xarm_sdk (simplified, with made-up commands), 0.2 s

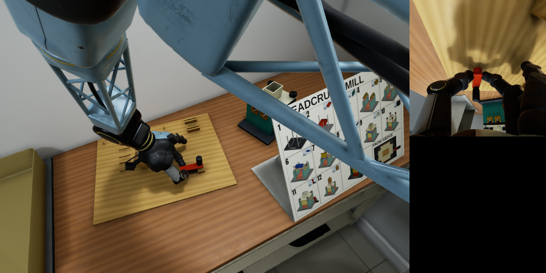R 649 228 44, -3 -41 -91, 98 -18 4, 14, tips 0 -20 175, 30 100 174, 0 17 177, -30 98 175. Base. Camera 220 311 653, 62 -25 -74, -45 -89 -8
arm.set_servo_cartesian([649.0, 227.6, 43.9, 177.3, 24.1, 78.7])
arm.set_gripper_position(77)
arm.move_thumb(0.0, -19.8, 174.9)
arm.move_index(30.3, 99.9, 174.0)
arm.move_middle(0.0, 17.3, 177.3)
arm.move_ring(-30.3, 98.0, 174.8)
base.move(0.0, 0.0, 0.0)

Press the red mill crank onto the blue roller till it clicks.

arm.set_servo_cartesian([648.0, 226.0, 79.7, 177.4, 23.6, 78.8])
arm.set_gripper_position(1)
arm.move_thumb(0.0, 8.6, 161.4)
arm.move_index(30.3, 96.4, 175.8)
arm.move_middle(0.0, -24.6, 152.4)
arm.move_ring(-30.3, 94.6, 176.6)
